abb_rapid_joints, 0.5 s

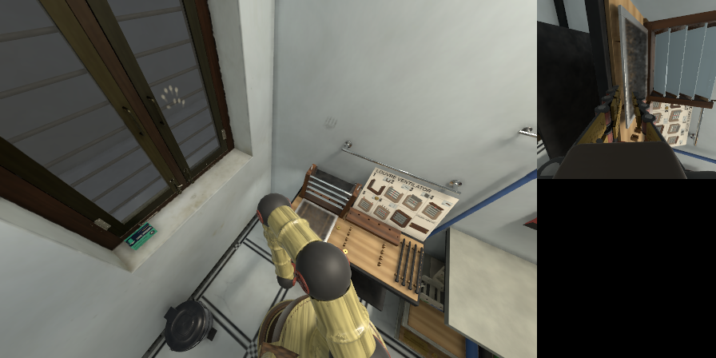R joints -40 53 46 105 55 -80 -68, 470 81 51, 86 -33 -39, 36 -14 92, 20. Torso joints 397. Base. Camera 51 214 1053, 62 14 -77, 22 -97 0
MoveAbsJ [-40.2,53.3,46.1,105.0,54.7,-80.4,-67.8], vmax, fine, tool0;
g_MoveTo 20.0;
Set_torso [397.1];
Set_base [0.0,0.0,0.0];

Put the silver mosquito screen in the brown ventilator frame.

MoveAbsJ [-36.1,55.2,45.8,102.6,51.6,-81.8,-69.7], vmax, fine, tool0;
Set_base [0.0,0.1,0.0];
